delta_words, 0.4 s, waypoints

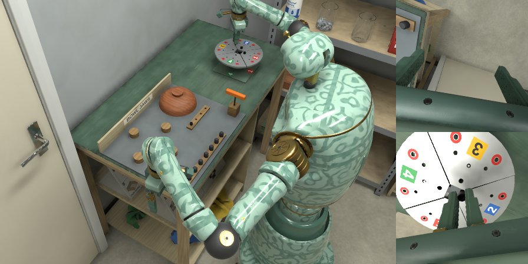R 200 1028 1538, 0 100 0, -15 0 99, 12. L -90 1010 665, 1 100 0, -39 0 -92, 110. Base. Camera 1178, 2 74 68, 100 -2 0

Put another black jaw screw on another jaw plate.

R left 6 down 11 near 2 tipaway 0 close 12 B500500500
